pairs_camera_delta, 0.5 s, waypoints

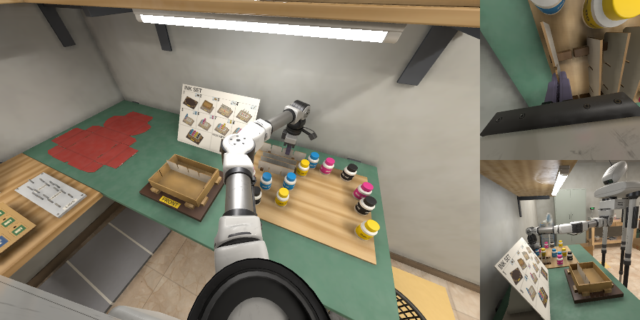R 235 -41 840, -1 70 71, -40 65 -64, 2. Base. Head 14 46. Camera 623, 0 -70 -72

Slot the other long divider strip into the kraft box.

position x=-11 y=-39 z=-87 rotation rx=+0.2 ry=+0.1 rz=+0.0 grip=+1 | base forward=+0 left=+0 turn_left=+0.0
